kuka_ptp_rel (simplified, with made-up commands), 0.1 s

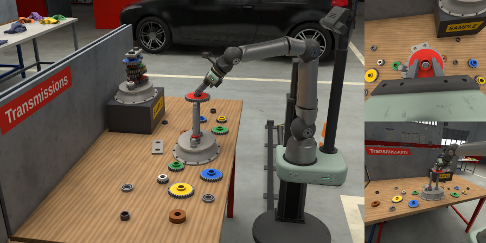R joints 71 -3 8 98 -24 49 39, 209 -485 268, -2 -67 -75, -100 3 0, 33. Torso joints 317. Camera 1920 -252 863, -91 -16 -39, -17 99 -2

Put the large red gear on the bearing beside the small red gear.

PTP_REL {A1 -0.08, A2 0.07, A3 -0.06, A4 1.80, A5 -0.76, A6 -1.67, A7 1.10}
GRIP(23.1)
